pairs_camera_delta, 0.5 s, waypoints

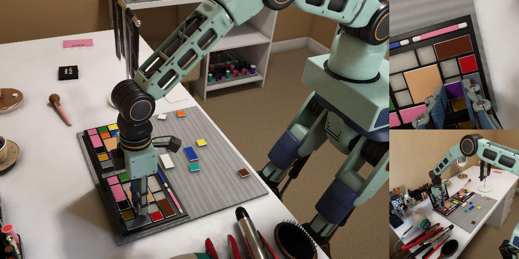R -129 168 883, -5 79 61, 43 57 -70, 26. Base. Camera 732, 5 -79 -61

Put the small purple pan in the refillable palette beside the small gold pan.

position x=-1 y=+7 z=+6 rotation rx=-0.4 ry=+0.3 rz=+0.6 grip=-3 | base forward=-1 left=+0 turn_left=+0.0
